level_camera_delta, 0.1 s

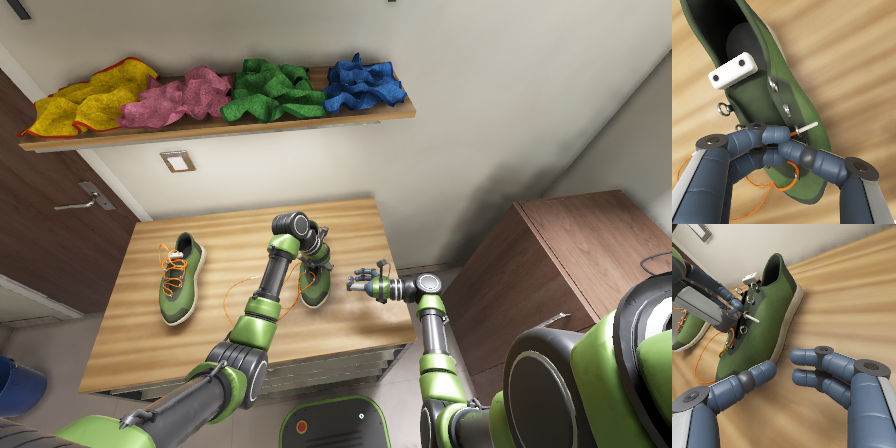R 52 824 403, -68 50 54, 73 42 53, 13, tips 0 -16 129, 12 14 131, -12 14 131. L -67 811 443, -7 98 21, 90 15 -41, 0, tips 0 3 127, 12 -3 129, -12 -2 129. Base. Camera 1785, 0 80 60, 100 0 0

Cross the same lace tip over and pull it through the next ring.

R500500500500500500495t500504498i500497499m500497499 L500500500t500499499i500501499m500500499 B500500500
